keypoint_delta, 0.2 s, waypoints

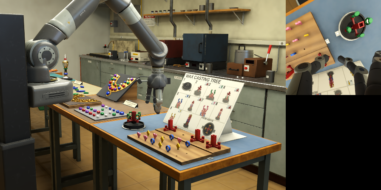R 73 376 1632, 0 100 -1, -13 1 99, 27, tips 0 -26 176, 30 123 159, 0 24 178, -30 125 157. Base. Camera 480, 0 19 98, 100 -1 0

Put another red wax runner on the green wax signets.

R523504483505501508493500497t500500500i500502498m500500500r500499500 B500500500
